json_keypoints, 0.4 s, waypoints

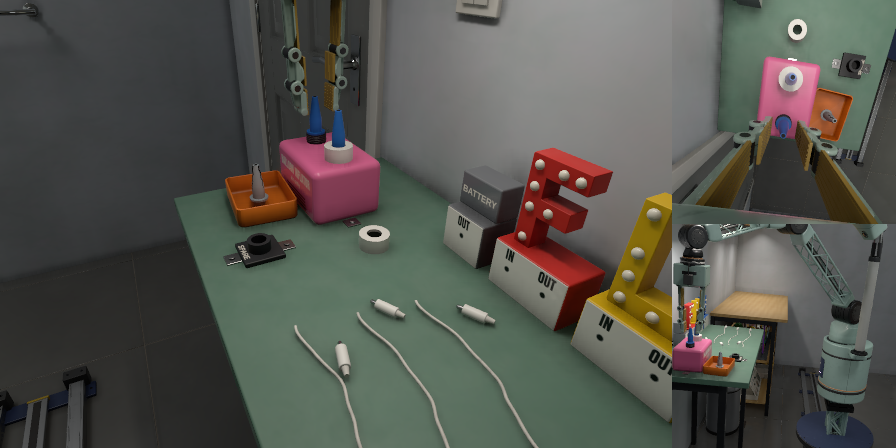R 753 611 175, 0 2 -100, -100 -2 0, 42. Camera 469 -69 369, 36 78 -51, 90 -43 -1
{"arm": {"points": [753.4, 609.1, 295.1, 784.6, 611.7, 175.1, 722.3, 610.5, 175.1]}}

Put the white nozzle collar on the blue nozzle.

{"arm": {"points": [753.2, 569.4, 311.1, 795.6, 575.4, 191.2, 710.8, 566.2, 191.0]}}
